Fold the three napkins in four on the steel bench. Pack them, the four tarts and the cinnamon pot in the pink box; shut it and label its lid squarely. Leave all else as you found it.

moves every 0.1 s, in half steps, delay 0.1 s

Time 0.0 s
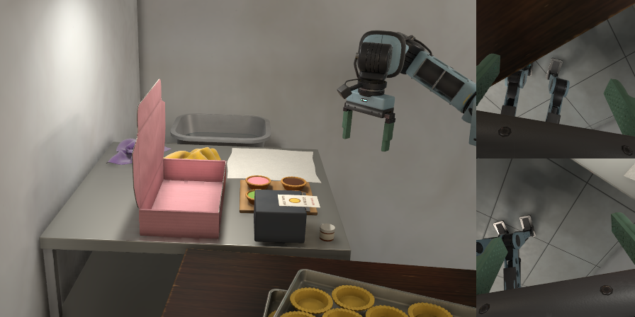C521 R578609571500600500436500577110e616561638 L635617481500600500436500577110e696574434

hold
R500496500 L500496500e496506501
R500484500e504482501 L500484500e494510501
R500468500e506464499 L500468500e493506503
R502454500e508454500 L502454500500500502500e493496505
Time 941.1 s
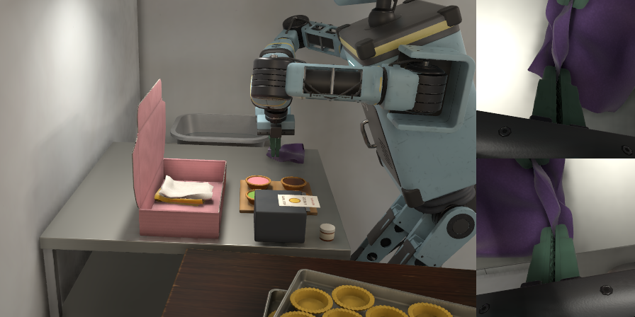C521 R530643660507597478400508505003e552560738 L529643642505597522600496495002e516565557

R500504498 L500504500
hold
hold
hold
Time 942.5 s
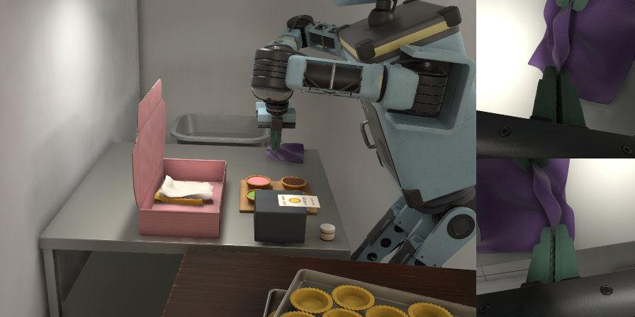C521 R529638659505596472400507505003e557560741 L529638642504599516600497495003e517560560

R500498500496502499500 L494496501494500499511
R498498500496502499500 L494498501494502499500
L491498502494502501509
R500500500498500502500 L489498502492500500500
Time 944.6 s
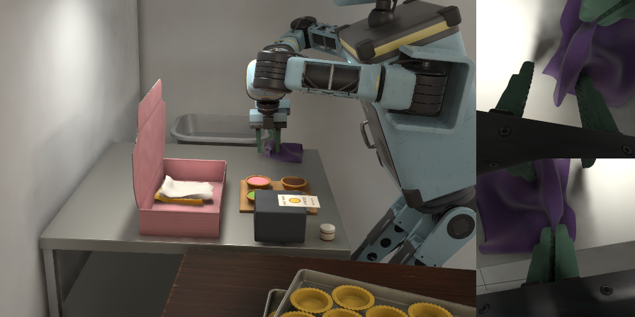C521 R529638660505594466400507505003e560561743 L524641644506600505600494495045e518563567

L500514500e502502502
L500514500e502502502
L500514500e501504504
L500514500
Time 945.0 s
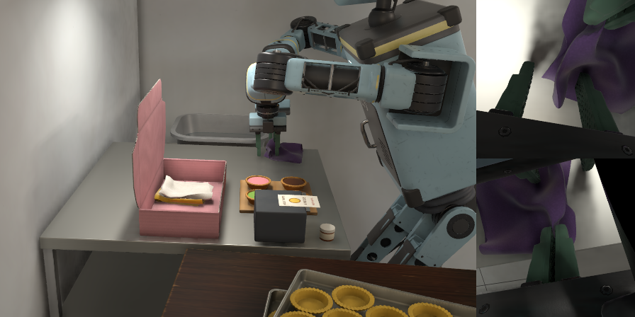C521 R529637660505594466400507505003e560560743 L524644644506600505600494495045e518564568

L500508500
R500498500
L500508500500500500497
hold
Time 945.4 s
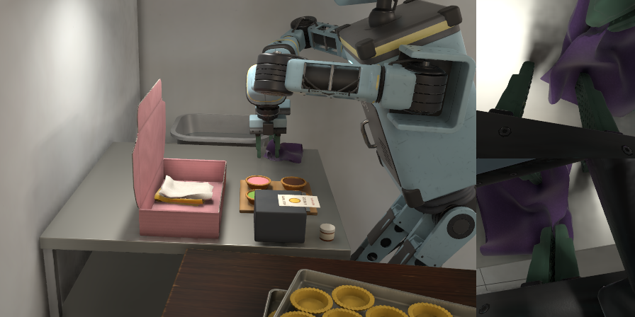C521 R529637659505594466400507505003e560561743 L524645644506600505600494495044e518565568

L502506500500500498497
hold
L504508499500500500496
L506508499
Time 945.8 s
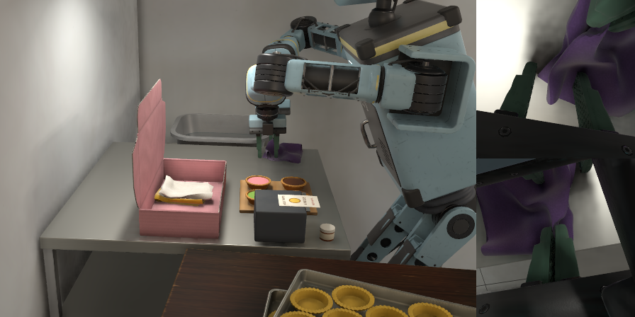C521 R529637659505594466400507505003e560561743 L524645644506600505600494495036e518565568

L508506500500500498496
L508506500
L504506499500500498497
L506506499
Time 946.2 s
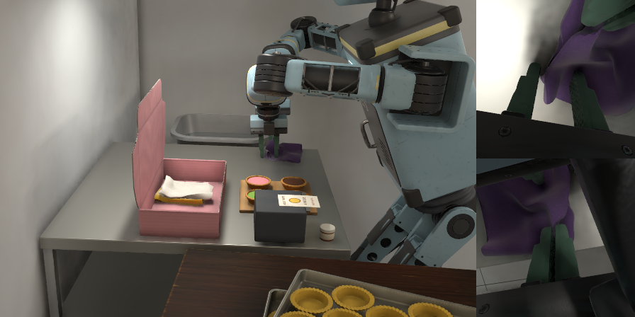C521 R529637659505594466400507505003e560561743 L525645644507600505600493495029e518565568

L506508499498500498496
hold
L506506499500502498497
L508506500
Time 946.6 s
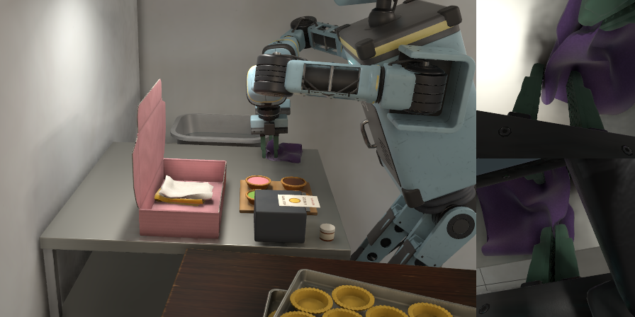C521 R529637659505594466400507505003e560561743 L526645644508600505600492495023e518565568

L506506499500500498497
L506506499
L504506499498500498496
L506506499
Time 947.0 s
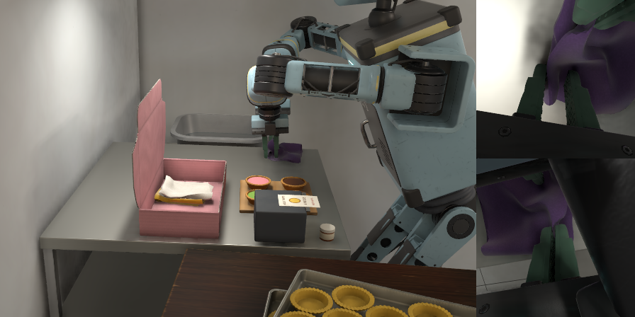C521 R529637659505594466400507505003e560561743 L527645644509599505599491495018e518565568

L506506499500500498496
L504506499500500498500
L505506497498500498495
L504506499498500498500
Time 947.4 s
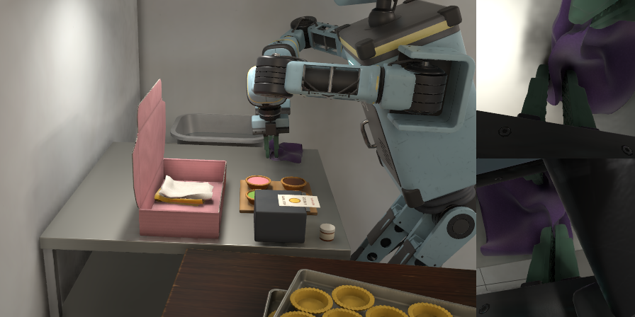C521 R529637659505594466400507505003e560561743 L527645644510599505599490495012e518566568

L504508499500500498497
L506506499500500498500
L507506497500500498495
L507506497500500500495
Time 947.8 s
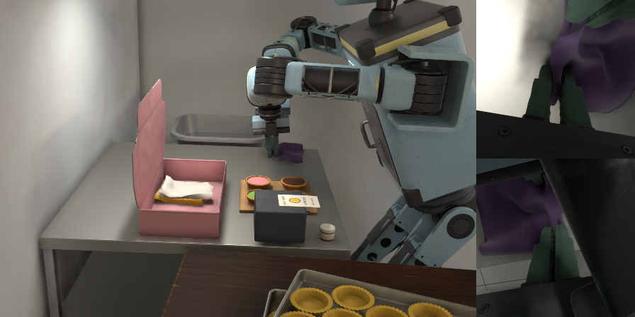C521 R529637659505594466400507505003e560561743 L528645644512599505599488495007e518566567

L507506497
L506506499
L504504499
L502500498498500500490
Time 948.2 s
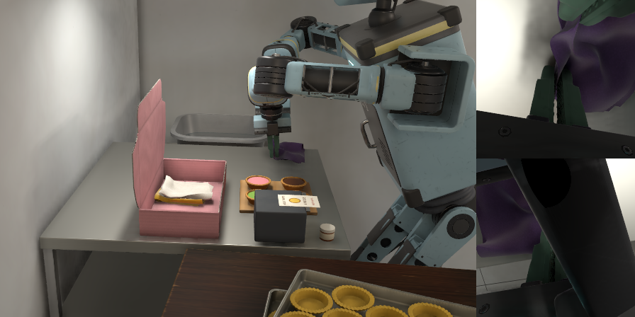C521 R529637659505594466400507505003e560561743 L529644644512599505599488495005e518566567

L500496498
L500490500500500500500
L500484500
L500480500
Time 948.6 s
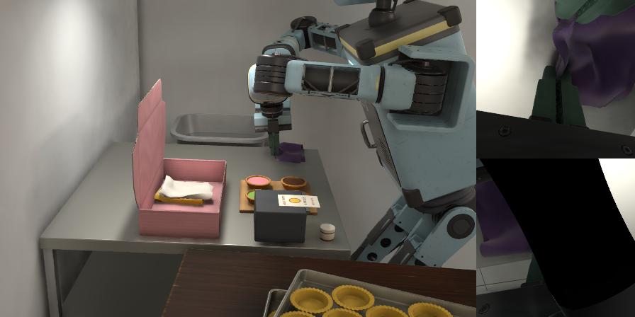C521 R529637659505594466400507505003e560561743 L529642644512599505599488495003e518565567

L500478500
L500480500
L500484500
hold
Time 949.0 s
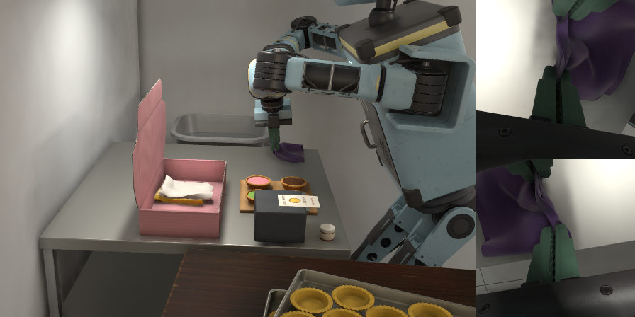C521 R529637659505594466400507505003e560561743 L529638644512599505599488495003e518562566

hold
hold
hold
R502492500502500498500 L502490500502500500500e499488494
R504482501504500499500 L502480498504500501500e498482489
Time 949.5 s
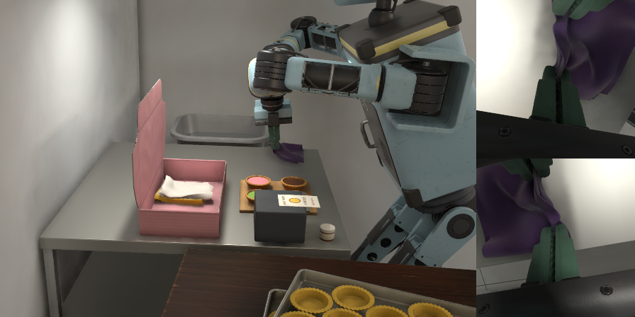C521 R529637660505594467400507505003e560560743 L530637644512599505599488495003e518562566

R504470499505498497500 L504470499506500501500e499480487
R504466499507498495500 L506466499506500499500
R502462498507500497500 L504462499506500499500
R505462497507500497500 L502462498
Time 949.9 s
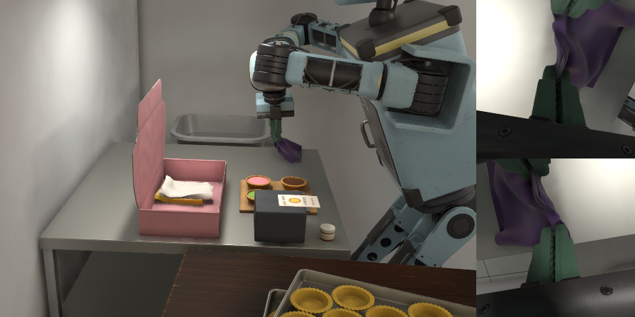C521 R530631659507595471400509505003e559557742 L530631644511599509599489495003e518558564

R503462497507500497500 L502462498504500501500
R503464497e493474492 L502464498
R499466494 L499466494
R498468489 L498468489e501478486
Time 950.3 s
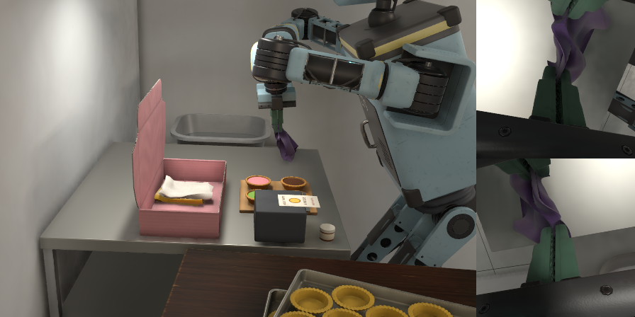C521 R530622659508596474401510505003e558553741 L531623643511599511599490495003e517555561

R495468485 L495468485e501476484
R494470482 L494468482
R491472477 L493472478
R490474473 L491474476
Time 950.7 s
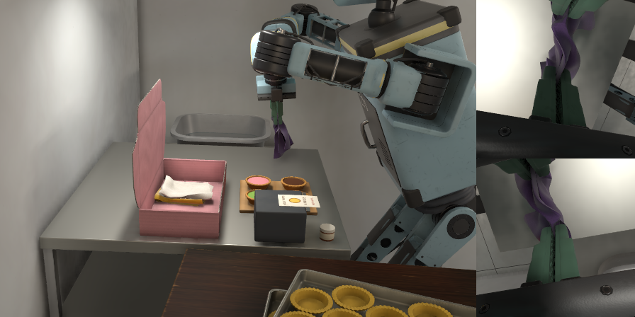C521 R529616655508596474401510505003e556549739 L530616640511599511599489495003e518550557

R490478471 L490478471
R490482471 L488482469
R486486468 L486486468
R485490464 L485490466
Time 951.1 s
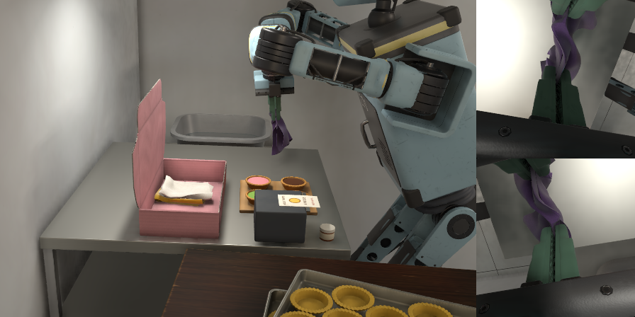C521 R527611649508596474401510505003e552546734 L527611634511599511599489495003e517548551

R483494457 L482492459e502492455
R480494453 L480492453e503494451
R477492448 L477494448e503498447
R475494445e464484449 L475494447500498502500e506500444
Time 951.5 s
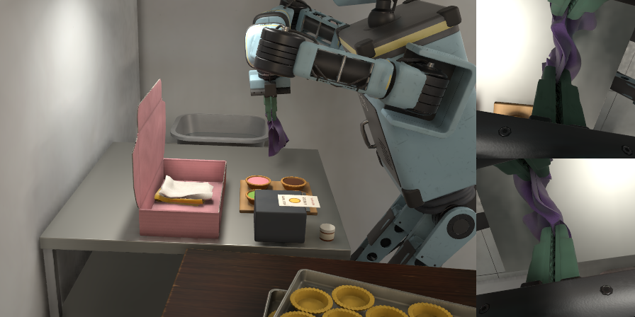C521 R522609638509596474401510505003e542543724 L522609623511599511599490495003e518547539

R474494443500500502500 L476494443e508498446
R474494443 L474494441e511496443
R474496441 L474496441
R474496439500500502500 L474496441
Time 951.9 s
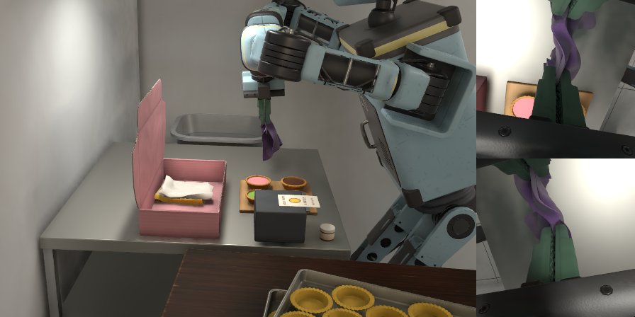C521 R517608628508596474401510505003e536541715 L517608612510599512599491496003e519547530

R474498441 L476498441
R476500441e476494443 L478500442500500502500
R478500440 L478500440
R481500436500500502500 L479500436
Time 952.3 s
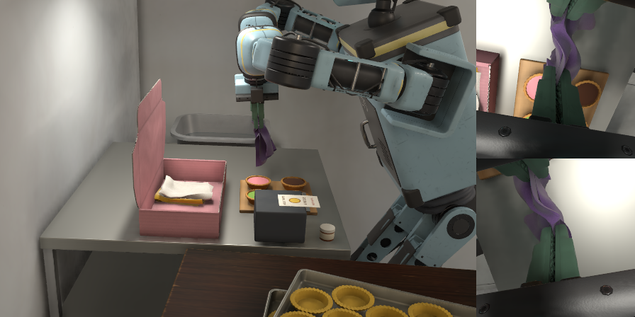C521 R511608615507596474401509505003e530540703 L512608599509599512600491495003e522548518

R482502433 L482502433e525506442
R483502431 L483500431e529500443
R483502429 L483502431500500502500
R484502431500500502500 L484502431
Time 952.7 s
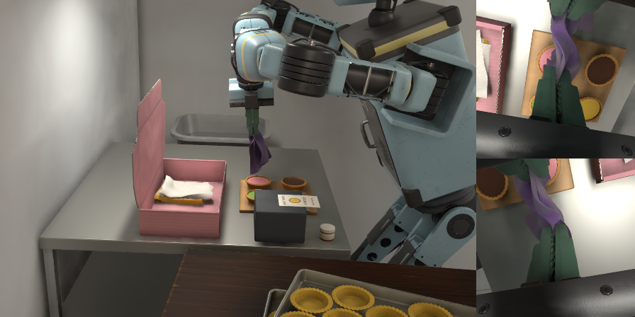C521 R507608600507596474400508505003e525541689 L507608584509599512600492495003e527549506

R483502437e491504437 L483502437
R482502443e496504444 L481502445
R481502455 L481504455
R481504467500500502500 L481502467500500502500
